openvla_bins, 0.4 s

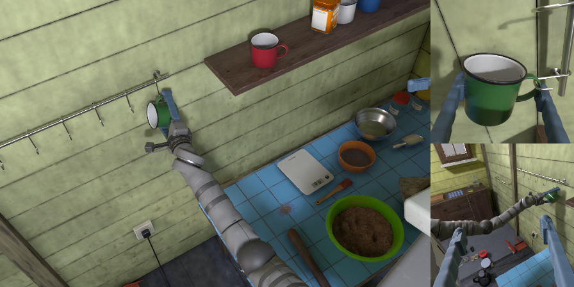R 446 -76 846, -93 31 22, -11 -77 63, 124. L -168 -111 1321, -37 -67 65, 22 -74 -64, 115. Camera 2016, -8 -65 -76

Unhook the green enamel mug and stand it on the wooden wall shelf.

128 128 128 128 128 128 255 128 123 120 128 128 128 217
